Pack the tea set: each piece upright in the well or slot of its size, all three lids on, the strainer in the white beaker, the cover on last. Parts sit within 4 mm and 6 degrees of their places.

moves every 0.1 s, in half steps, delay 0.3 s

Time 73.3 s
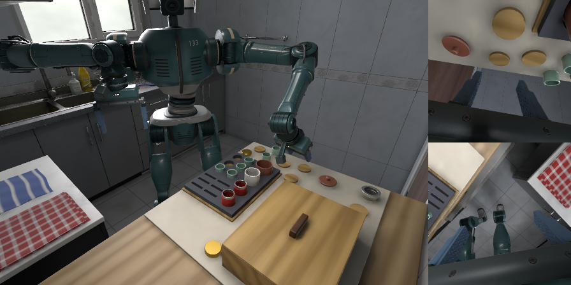C528 R432572411500600501403500476110e358519425 L579613430554572543438500578060e577533463

L502506502
hold
hold
L500508500
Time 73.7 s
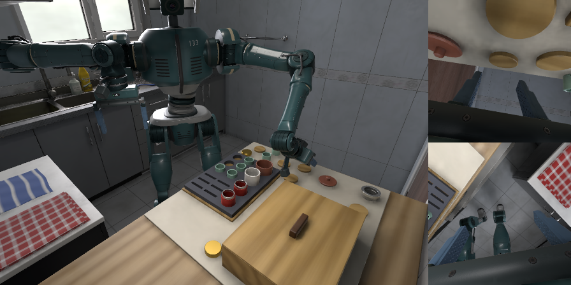C528 R432572411500600501403500476110e358519425 L584619434561564546439500580060e576537462

L500518500500500498500
L500530500
L500534500
L500526500
L500512500
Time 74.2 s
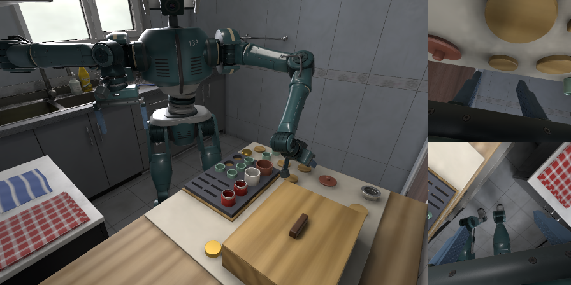C528 R432572411500600501403500476110e358519425 L584622434561564546439500579060e575539461

hold
L498502500500500500484
hold
L500500500
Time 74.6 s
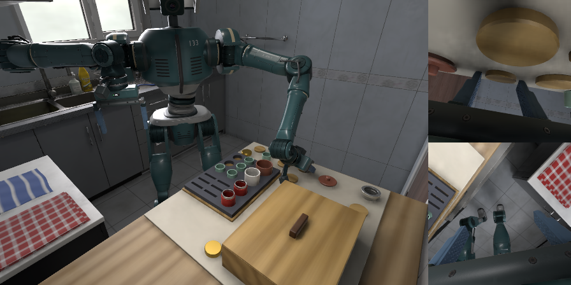C528 R432572411500600501403500476110e358519425 L584626434561564547439500579060e574541460

hold
L500496498
L495474497498500502492
L487450494495500507500
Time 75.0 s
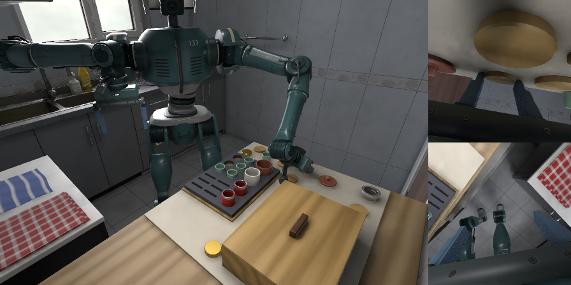C528 R432572411500600501403500476110e358519425 L584627434561564547439500579049e574542460

L461438487487498515500
L434438476478496525500
L416448466472496532500
L405460462470496534500
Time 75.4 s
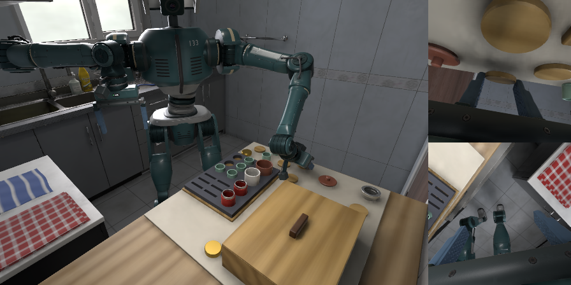C528 R432572411500600501403500476110e358519425 L582619433559568544439501579048e577535463

L400468461469496537500
L396474458465494540500e509486513
L393480456463494540500e506492509
L391484454463496542500e508502511
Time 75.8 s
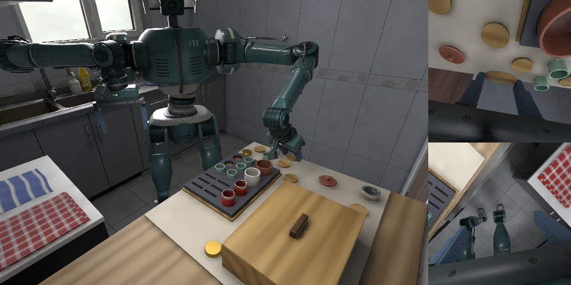C528 R432572411500600501403500476110e358519425 L562609425539588529437503577048e580530467

L391488454463496542500e505510507
L391492452463494542500e502514502
L389496453463494542500
L389500453462494542500
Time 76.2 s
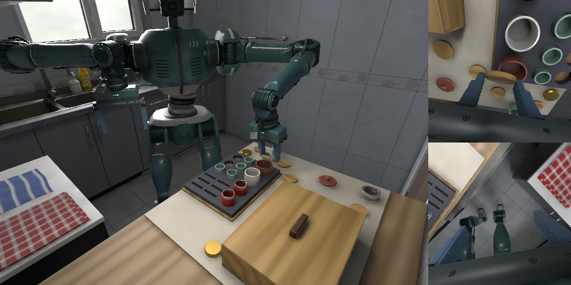C528 R432572411500600501403500476110e358519425 L542604417514599507434504575048e581529468

L393508452462496542500
L395516454463496540500
L404532458467496537500
L415544464470496533500
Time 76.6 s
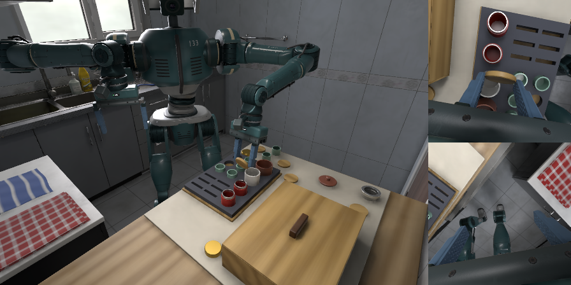C528 R432572411500600501403500476110e358519425 L518603406483596479429503571048e581533468

L447548478480498520500
L478546492492498510500e487534496
L493530497
hold
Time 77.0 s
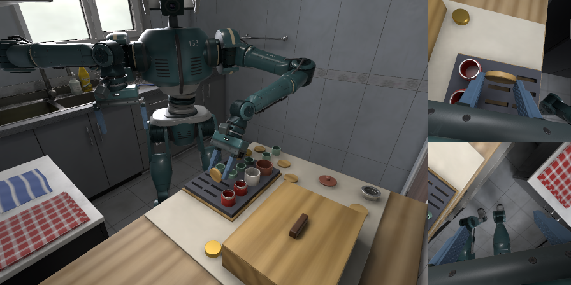C528 R432572411500600501403500476110e358519425 L497608397460580456427500568048e577546465

hold
hold
L500502500
L502504500
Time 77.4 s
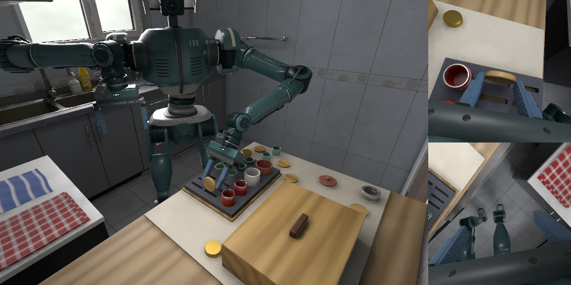C528 R432572411500600501403500476110e358519425 L494615396457577453426500567048e576550465

L502508500
L500510500
L500510500
L500510500
L500510500
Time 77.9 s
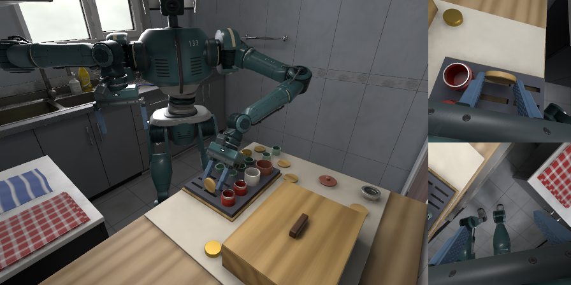C528 R432572411500600501403500476110e358519425 L494616396457577453426500567048e576550465

L500510500
L500508500
L500508500
L500508500
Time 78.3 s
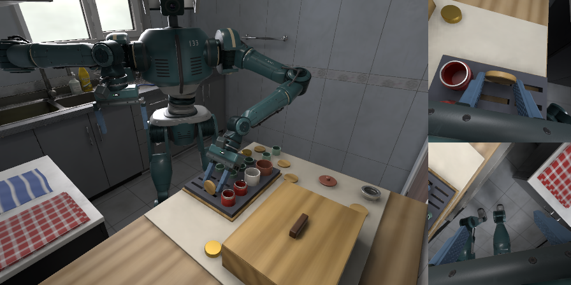C528 R432572411500600501403500476110e358519425 L494618396457577453426500567048e575552465

L500510500
L500510500
L502508500
hold
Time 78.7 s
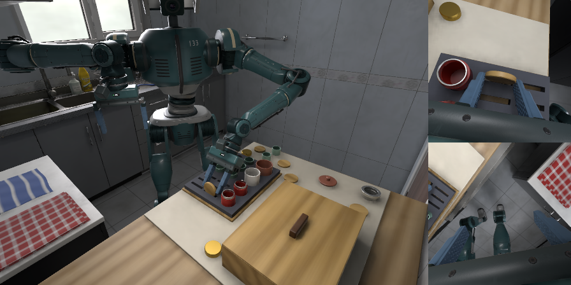C528 R432572411500600501403500476110e358519425 L494620396457577453426500567048e575553465

hold
L500502500500500500510
L500502500500500500504
hold
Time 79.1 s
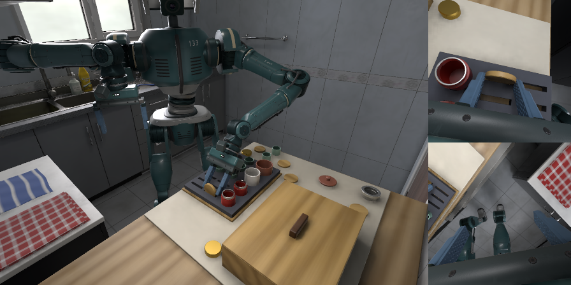C528 R432572411500600501403500476110e358519425 L494621396456577453426500568048e575554465

hold
L500492500
L502466500500502498500
L512438498499506494500
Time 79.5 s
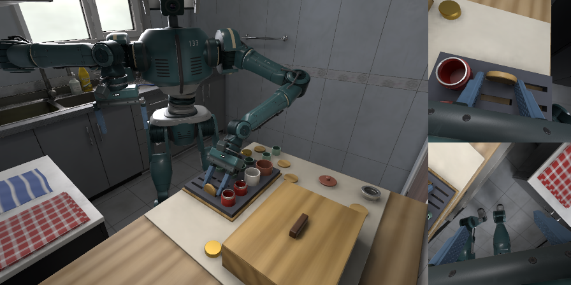C528 R432572411500600501403500476110e358519425 L494621396456576452426500567052e575554465

L538424495500514482500e518428496
L566428491500524469500e521416502
L589444488498532460500e518426509
L607464487498538451503e515438511
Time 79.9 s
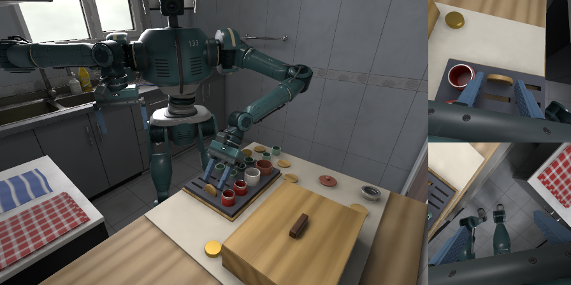C528 R432572411500600501403500476110e358519425 L498610395459579455430505571052e577545465

L615480483498540447500
L617490481498540447504
L617498483498540447500
L619502482498540447500
